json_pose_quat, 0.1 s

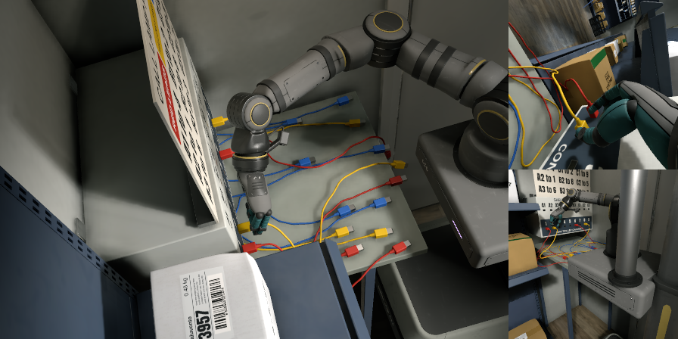R 555 25 1004, 37 6 -93, -6 100 4, 18, tips 13 18 104, 13 59 105, 5 37 59. Base. Camera 509 484 1883, 2 -55 -84, -96 23 -17
{"arm": {"position": [0.555, 0.025, 1.004], "rotation": [0.189, -0.024, 0.981, 0.023], "gripper": 0.018, "thumb": [0.013, 0.018, 0.104], "index": [0.013, 0.059, 0.105], "middle": [0.005, 0.037, 0.059]}, "base": [0.000, 0.000, 0.000]}

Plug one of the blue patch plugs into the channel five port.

{"arm": {"position": [0.525, 0.021, 1.026], "rotation": [0.150, 0.009, 0.989, 0.007], "gripper": 0.015, "thumb": [0.013, 0.021, 0.104], "index": [0.013, 0.058, 0.105], "middle": [0.005, 0.037, 0.062]}}
